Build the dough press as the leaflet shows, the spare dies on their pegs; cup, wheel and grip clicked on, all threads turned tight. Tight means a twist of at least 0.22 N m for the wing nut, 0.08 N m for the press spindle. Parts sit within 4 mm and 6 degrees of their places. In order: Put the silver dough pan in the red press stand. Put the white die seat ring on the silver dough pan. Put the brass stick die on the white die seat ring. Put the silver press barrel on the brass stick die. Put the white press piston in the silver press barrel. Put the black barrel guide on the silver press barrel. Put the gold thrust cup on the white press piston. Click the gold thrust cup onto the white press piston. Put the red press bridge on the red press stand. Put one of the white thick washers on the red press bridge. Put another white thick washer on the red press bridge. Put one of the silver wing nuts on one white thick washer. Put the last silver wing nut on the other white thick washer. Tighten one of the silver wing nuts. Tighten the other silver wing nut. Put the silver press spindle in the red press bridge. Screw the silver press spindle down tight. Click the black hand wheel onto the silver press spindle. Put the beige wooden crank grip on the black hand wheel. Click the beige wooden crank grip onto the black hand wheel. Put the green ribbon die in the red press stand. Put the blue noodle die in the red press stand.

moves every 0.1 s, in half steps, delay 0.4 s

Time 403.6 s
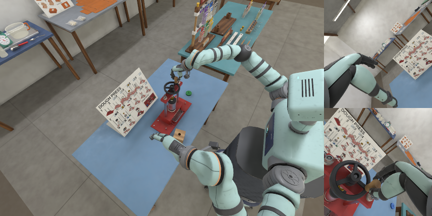C556 R515664412500600500420500560017t512527604i519557606m503556605e603633425 L497628297467591524574541447081t513510603i518411604m503411605e560637219

hold
R504496499t501504499i499495499m500497499
R503498501t500501500i500499500m500499500
Rt500499500i500501500m500501500
R504496501t500499500i500502500m500502500
R503486501t500498500i500502500m500503500
R503474501t500497500i500503500m500503500
R504468501t500490500i500508500m500508500
R504472501t500485500i499512500m500512500
R508488510t501481500i499516500m500516500
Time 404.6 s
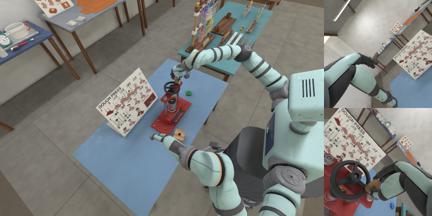C556 R515663412500600500420500559021t512525604i519559606m503558606e603633425 L497628297467591524574541447081t513510603i518411604m503411605e560637219

R511508526500498500500t501482500i499515500m500515500e513504514
R520528546500496500500i500508500
R527544561500496500500i500503499
R533560567500496500500
R540570567500494500500
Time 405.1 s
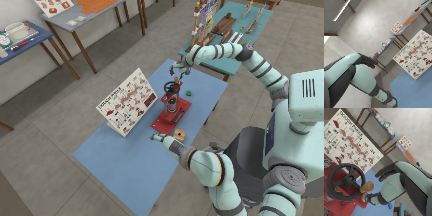C556 R515658413500600500419500559053t513508605i518574606m503573606e604631424 L497628297467591524574541447081t513510603i518411604m503411605e559637219

R541576564498494501500
R541578560498494501500
R542582555500492500500
R542584549499490498500
R543588545499490498500
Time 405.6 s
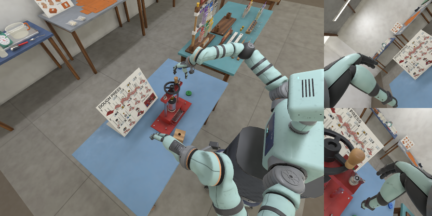C556 R523675430499600500417499555068t513499605i518579605m503580606e614638436 L497628297467591524574541447081t513510603i518411604m503411605e559637219

R541590539500490500500
R539592535500490500500
R539592533500490500500e530536515
R537596528500488500500e525532511
R534596524500488500500
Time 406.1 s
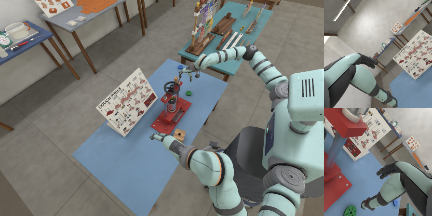C556 R534699445500600500412500548068t513499605i518580605m503580606e627650447 L497628297467591524574541447081t513510603i518411604m503411605e559637219

R525586519500490500500
R519576513500492500500
R510552505500494500500
R504530501
R504512499
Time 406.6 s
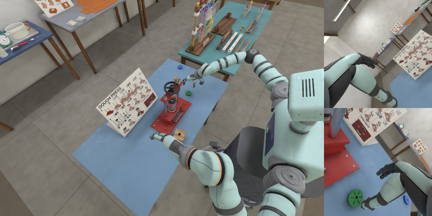C556 R544726453500600500407500538068t513499605i518580605m503580606e636660451 L498628297467591524574541447081t513510603i518411604m503411605e559637219

hold
R502496499
hold
hold
hold
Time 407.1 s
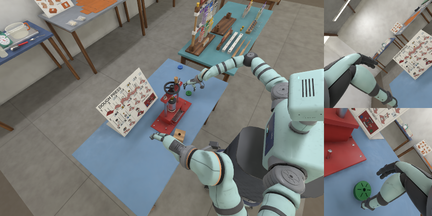C556 R545738454500600500406500535068t513499605i518580605m503580606e637666451 L497628297467591524574541447081t513510603i518411604m503411605e559637219

R499496498
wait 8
R502500499i500498500
R501522497t500505500i500494500m500496500
R501544497i500494500
R501544497t500505500i500494500m500496500
R502534499501498502500t500505500i500494500m500495500
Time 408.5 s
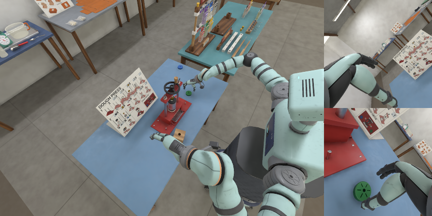C556 R545737454500600500406500535068t513499605i518580605m503580606e636666451 L497628297467591524574541447081t513510603i518411604m503411605e559637219

R502524499t500505500i500494500
R502512499t499505500i500495500m500495499
Rt499504500i500495500m500495499
Rt500504500i500495500m500495500
Rt500499500i500500501m500495500
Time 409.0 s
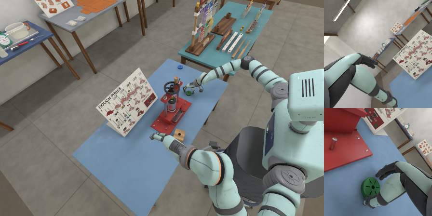C556 R545748454500600500406500534055t513505605i518571605m503574606e635672451 L497628297467591524574541447081t513510603i518411604m503411605e559637219

Ri500501500m500495500
Rm500495500
Rt500502500i500499500m501500500
Rt501510500i500494500m500499500
Rt501519498i500489499m500497499
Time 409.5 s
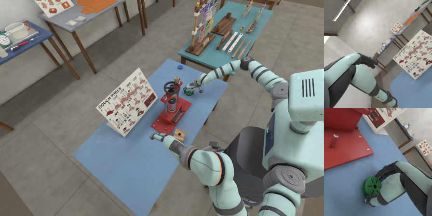C556 R545749454500600500406500534047t512507605i518567606m503567605e634673450 L497628297467591524574541447081t513510603i518411604m503411605e559637219

Rt501522497i499486498m500493499
Rm500493498
Rt501521496i499484497m500491498
hold
hold
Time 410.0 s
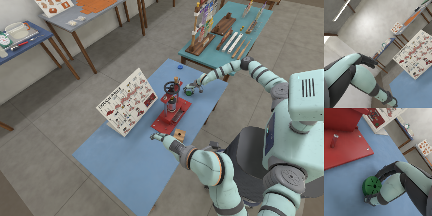C556 R545749454500600500406500534044t513510605i518566606m503566605e634673450 L497628297467591524574541447081t513510603i518411604m503411605e559637219

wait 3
R502488499
R501476497
R501472491
R499470484
R492460465
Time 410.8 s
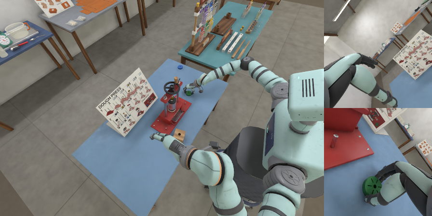C556 R545749454500600500406500534043t513510604i518565606m503565605e634673450 L497628297467591524574541447081t513510603i518411604m503411605e559637219

R485450444
R481446426e472478493
R477452415
R474472418
R474494429
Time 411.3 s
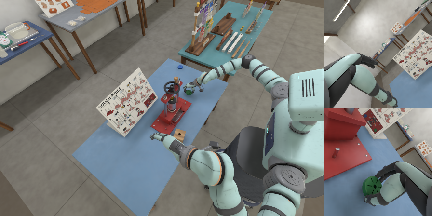C556 R544742450499600500406499534043t513510604i518565606m503565605e635669451 L498628297467591524574541447081t513510603i518411604m503411605e559637219

R479504450
R488510472
R496514489
R501514497
R504508499
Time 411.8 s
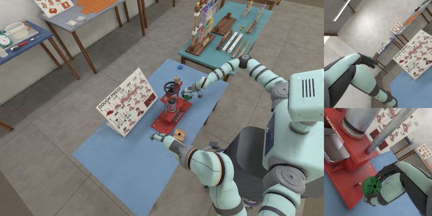C556 R537733428500600500406500534043t513510604i518565606m503565605e626667448 L497628297467591524574541447081t513510603i518411604m503411605e559637219

hold
R502498499
hold
hold
hold
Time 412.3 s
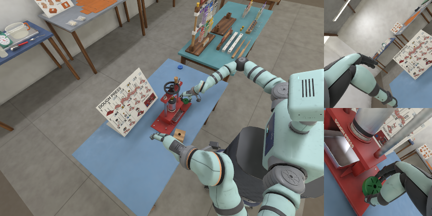C556 R535737425500600500406500534043t513510604i518565606m503565605e623670446 L497628297467591524574541447081t513510603i518411604m503411605e559637219

hold
hold
hold
Rt500522496m501492498
hold
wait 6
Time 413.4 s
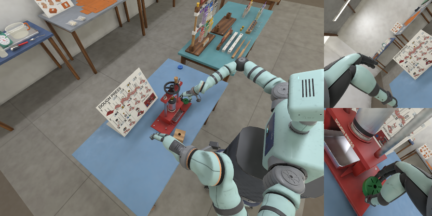C556 R535737425500600500406500534043t512510604i518565606m503565605e623670446 L497628297467591524574541447081t513510603i518411604m503411605e559637219

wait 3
R501500502498500501500
R501502502496500501500
R500504500
R501504502t502522496
R503504501
R504504499
R502504499
R502504499
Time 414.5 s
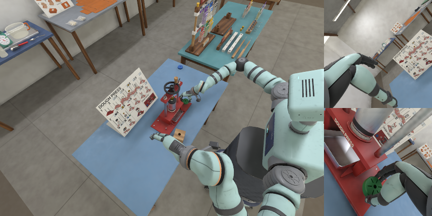C556 R535738425499600498406500534043t512510604i518565606m503565605e623671446 L497628297467591524574541447081t513510603i518411604m503411605e559637219

hold
hold
hold
hold
hold
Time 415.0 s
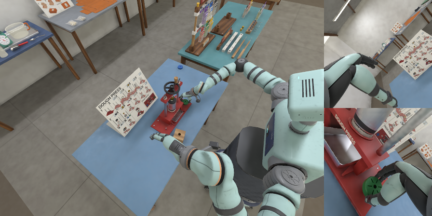C556 R535740425499600498406500534043t512510604i518565606m503565605e623672446 L497628297467591524574541447081t513510603i518411604m503411605e559637219

hold
hold
Rt503522496
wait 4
R502502499
R502508499
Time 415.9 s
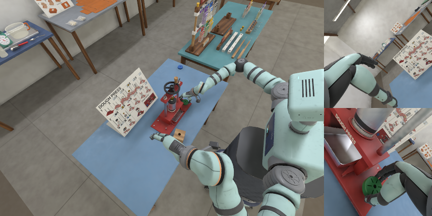C556 R535740425499600498406500534043t513510604i518565606m503565605e623672446 L497628297467591524574541447081t513510603i518411604m503411605e559637219

R502516499
R502520499
R502518499
R502512499
R502506499
R502502499
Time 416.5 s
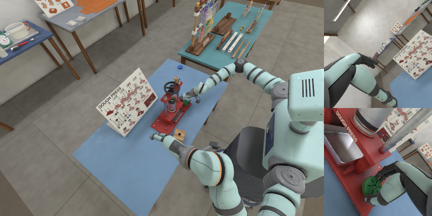C556 R535743425499600498406500534043t513509604i518565606m503565605e622674446 L497628297467591524574541447081t513510603i518411604m503411605e559637219

R502500499
hold
hold
Rt500522497
hold
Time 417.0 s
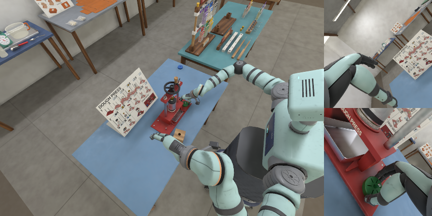C556 R535747425499600498406500534043t513509604i518565606m503565605e622676445 L497628297467591524574541447081t513510603i518411604m503411605e559637219

hold
hold
hold
hold
hold
hold
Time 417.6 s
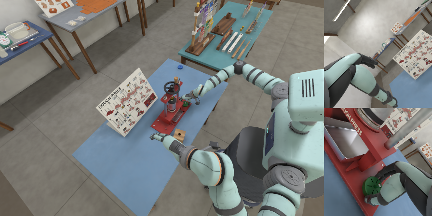C556 R534747425499600498406500534043t512509605i518565606m503565605e622676445 L497628297467591524574541447081t513510603i518411604m503411605e559637219

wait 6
Rt502523496i500486497
Rt501514498i500491498m500495499
Rt500502500i500499500m500499500
Rt500499500i499501500m500501500
Rt500499500i499502500m500502500
Rt500499500i500502500m500502500
Rt500498500i500503500m500503500
Rt500493500i500508500m500508500
Rt500490500i500512500m500512500
Rt501494500
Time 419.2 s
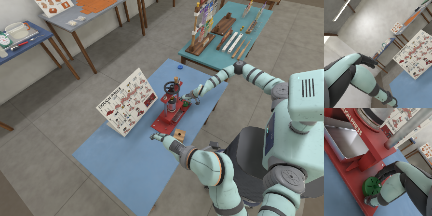C556 R535747425499600498406500534047t512507605i518567605m503566605e622676445 L497628297467591524574541447081t513510603i518411604m503411605e559637219

hold
hold
R503496501
R503492501
R502482499
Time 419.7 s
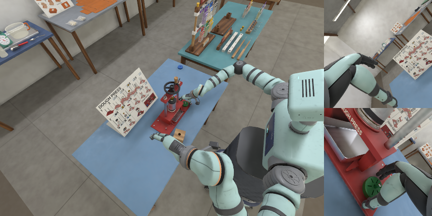C556 R535747425499600498406500534067t512498605i518578606m503577605e622676445 L497628297467591524574541447081t513510603i518411604m503411605e559637219

R502470499e496480501
R502460499
R504458499500502500500
R509466501500504500500
R515470499500508500500
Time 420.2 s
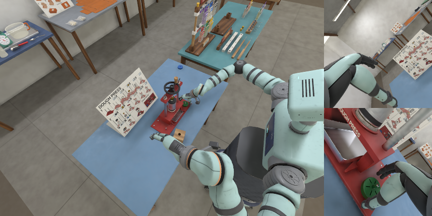C556 R535744425499600498406500534068t513499605i518580605m503579605e622675445 L497628297467591524574541447081t513510603i518411604m503411605e559637219

R525458494499514498500
R531444479501518497500
R526438451502520499500
R514440430502520499500
R502452413502518499500e444474471
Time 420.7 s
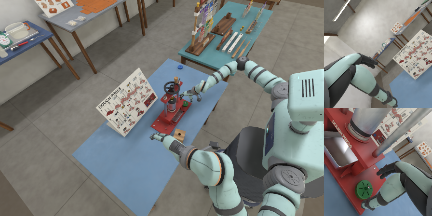C556 R537735425499600498408500539068t513499605i518580605m503579605e624669447 L497628297467591524574541447081t513510603i518411604m503411605e559637219

R493464405502514499500
R490476415499510498500
R492482433499506498500
R495488455
R500492475
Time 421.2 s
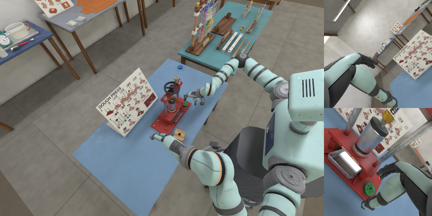C556 R540721408499600500416499555068t513499605i518580605m503579605e618661444 L498628297467591524574541447081t513510603i518411604m503411605e559637219

hold
R502498499
hold
hold
hold
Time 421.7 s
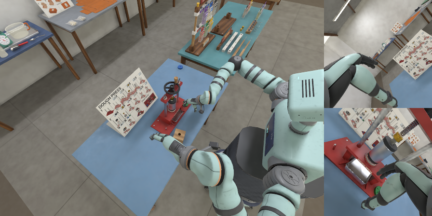C556 R538717394500600500418500558068t513499605i518580605m503579605e607659436 L497628297467591524574541447081t513510603i518411604m503411605e559637219

hold
R503498503
hold
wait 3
B500499500
B502492500
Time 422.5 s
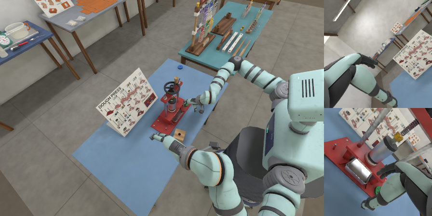C556 R538718394500600500418500558068t513499605i518580605m503579605e607659436 L497628297467591524574541447081t513510603i518411604m503411605e559637219

B505482500
B509471501
B511460501
B513452501
B515446500
B517441500
R503496497 B517439501
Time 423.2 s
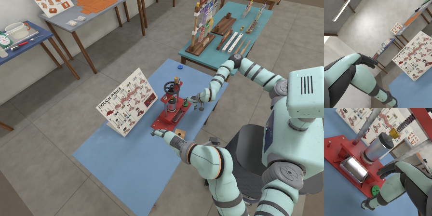C556 R539717401500600500418500557068t513499605i518580605m503579605e608659444 L498628303467591524574541447081t513510603i518411604m503411605e560637228

B517440501
B517442501
B515447501
B513453500
B511461500
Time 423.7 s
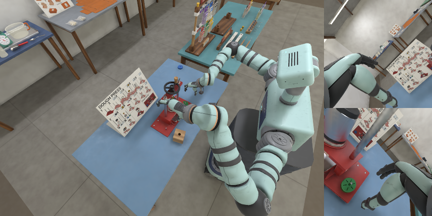C556 R543718433500600500418500557068t513499605i518580605m503579605e612659475 L503628336467591524575541447081t513510603i518411604m503411605e565637258

B508471500
B505482500
hold
hold
hold
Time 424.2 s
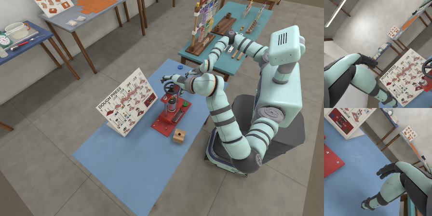C556 R547718462500600500418500557068t513499605i518580605m503579605e615659504 L507628366467591523575541447081t513510603i518411604m503411605e569637287

hold
hold
hold
hold
hold
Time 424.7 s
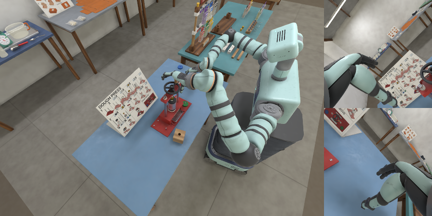C556 R548717466500600500418500557068t513499605i518580605m503579605e616659509 L507628368467591524575541448081t513510603i518411604m503411605e570637292

hold
hold
hold
hold
hold
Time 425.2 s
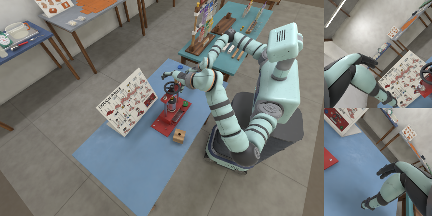C556 R548718466500600500418500557068t513499605i518580605m503579605e616659509 L507628369467591524575541447081t513510603i518411604m503411605e569637292

R501500510
R497502522
R493506541
R491510560
R486514578
R484516590
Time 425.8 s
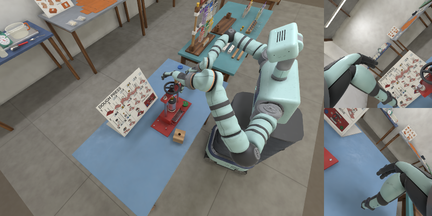C556 R547718467500600500418500557068t513499605i518580605m503579605e616659509 L507628369467591524575541448081t513510603i518411604m503411605e569637292

R483518594
R481518595
R481518595
R481520595
R481522593
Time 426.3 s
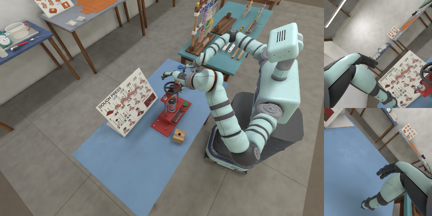C556 R544722485500600500418501557068t513499605i518580605m503579605e623663515 L507628369467591524575541448081t513510603i518411604m503411605e570637292

R481524593
R482526591e489518493
R484526584
R486522570
R490520552
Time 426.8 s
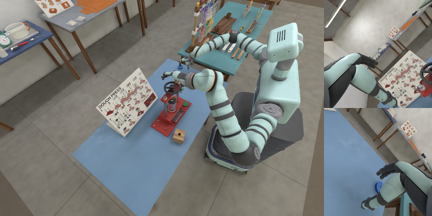C556 R538728512501600500418501557068t513499605i518580605m503579605e628667517 L507628369467591524575541448081t513510603i518411604m503411605e570637292

R496514531
R498506513
R499500504501502502500
hold
hold
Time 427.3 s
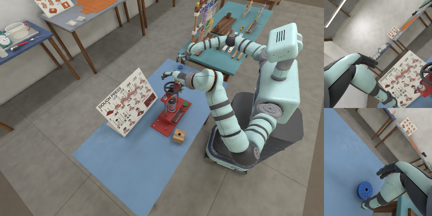C556 R533736533501600499418501557068t513499605i518580605m503579605e625673515 L507628369467591524575541448081t513510603i518411604m503411605e569637292

hold
hold
R503496497
hold
hold
hold
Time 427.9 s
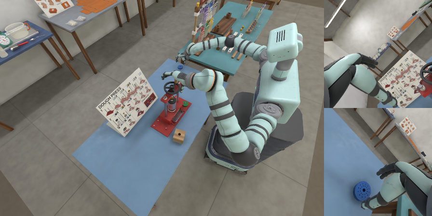C556 R533737535500600500418500558068t513499605i518580605m503579605e624674514 L507628369467591524575541448081t513510603i518411604m503411605e569637292

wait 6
R501522497t500505500i500496500m500495500
R501546497
R502546499i500496500m500495500
R502536499t500504500i500496500m500495500
R502522499502500499500t500504500i500496500m500495500
R504510499t500504500i500496500m500495500
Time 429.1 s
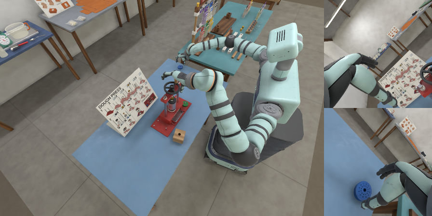C556 R533740535500600500418500558067t513500605i518579605m503578605e624675514 L507628369467591524575541448081t513510603i518411604m503411605e569637292

R504502499t500504500i500496500m500495500
Rt500504500i500495500m500495500
Rt500504500m500495500
Rt499500500i500495500m500499500
Ri500495500m500501500
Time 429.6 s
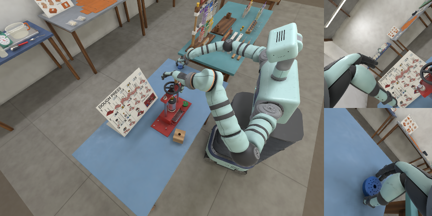C556 R532749535500600500418500558052t513506605i518572605m503570605e622681511 L507628369467591524575541448081t513510603i518411604m503411605e569637292

Rt500501500i500500499m500499500
Rt501510499i500496499m500496499
Rt502518498i500492499m500494499
Rt502522496i500487498m500493498
Rt501521497
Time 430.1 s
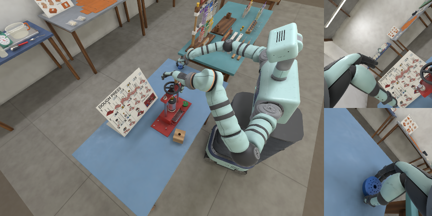C556 R532749535500600500418500558047t513507605i518567606m503567605e622681511 L507628369467591524575541448081t513510603i518411604m503411605e569637292

Rt501521496i499486498m501490498
hold
Rm501491498
hold
hold
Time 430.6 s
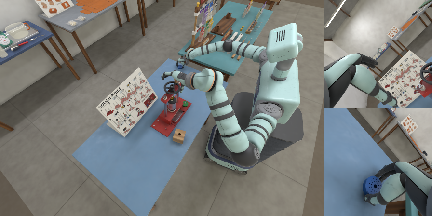C556 R532749535500600500418500558043t513511604i518566605m503566605e622681511 L507628369467591524575541447081t513510603i518411604m503411605e569637292

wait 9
R502488499
R504478499
R503478497
R504480494
R511480482
R516474467
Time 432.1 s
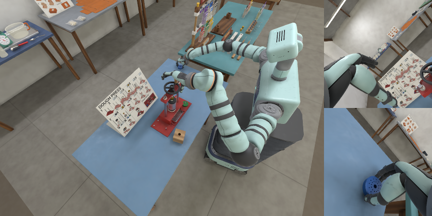C556 R532749535500600500418500558043t513510604i518566605m503566605e622680511 L507628369467591524575541448081t513510603i518411604m503411605e569637292

R522466446e518472515
R529460429e520466516
R534458419
R536460414
R536462412
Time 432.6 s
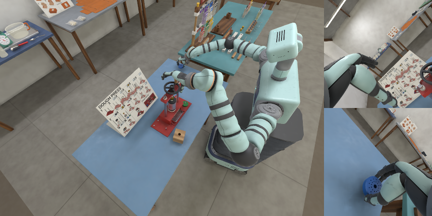C556 R534743531500600501418500558043t513510604i518566605m503566605e625677514 L507628369467591524575541447081t513510603i518411604m503411605e569637292

R537464409
R536466407
R536466407
R536468407
R536468407e474480486
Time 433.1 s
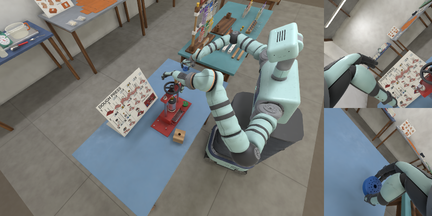C556 R542733509499600501418499558043t513510604i518566605m503566605e631669519 L507628369467591524575541447081t513510603i518411604m503411605e570637292

R537470405e469478483
R537470409
R532474420
R526476434
R519482456
